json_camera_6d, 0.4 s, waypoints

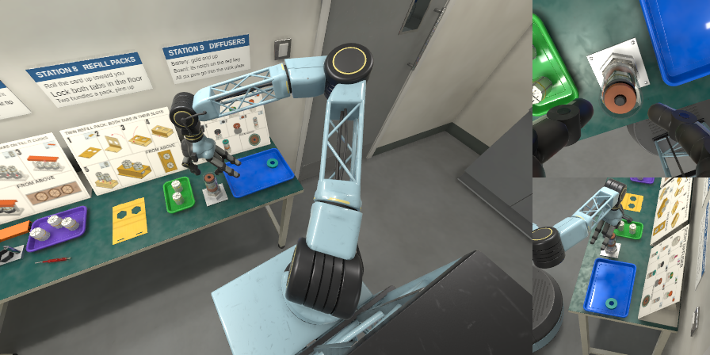R -234 -26 874, 2 62 78, 100 -1 -2, 54, tips 0 -40 176, 30 121 160, 0 37 178, -30 121 160. Camera 843, 0 -62 -79
{"arm": {"position": [-0.234, -0.026, 0.874], "rotation": [0.003, -0.783, 0.622, 1.000, -0.012, -0.021], "gripper": 0.054, "thumb": [0.000, -0.040, 0.176], "index": [0.030, 0.121, 0.160], "middle": [0.000, 0.037, 0.178], "ring": [-0.030, 0.121, 0.160]}}

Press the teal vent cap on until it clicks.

{"arm": {"position": [-0.234, -0.031, 0.869], "rotation": [0.003, -0.782, 0.624, 1.000, -0.014, -0.023], "gripper": 0.055, "thumb": [0.000, -0.041, 0.176], "index": [0.030, 0.126, 0.156], "middle": [0.000, 0.038, 0.178], "ring": [-0.030, 0.126, 0.155]}}
